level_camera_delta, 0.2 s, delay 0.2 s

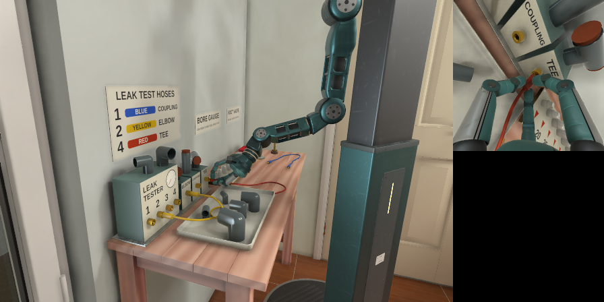R -37 353 964, -78 59 21, -6 -40 91, 15, tips 0 -14 151, 14 8 151, -14 8 151. Base. Camera 1211, 0 24 97, 100 -1 0

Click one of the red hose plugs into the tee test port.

R497496498498509491485t500512494i483490490m517490490 B500500500
